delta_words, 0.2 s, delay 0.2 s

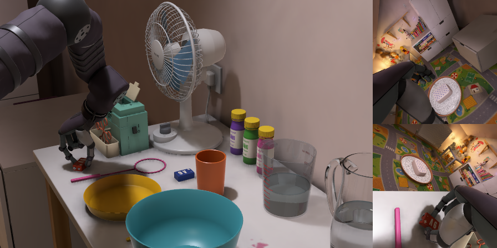R -286 682 1348, 5 99 13, -94 0 33, 11, tips 15 24 139, 15 61 140, 7 38 65, -9 37 57, -23 35 52. L -792 357 1160, 0 100 0, 45 0 -89, 114, tips 15 24 137, 21 -109 141, 4 -109 141, -13 -110 136, -28 -111 118. Camera 1421, -1 40 92, 100 2 0

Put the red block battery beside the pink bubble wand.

R left 1 near 1 ccw 1 open 7t500496500i500504500m500500500r500500500l500499500 L right 0 tipaway 0
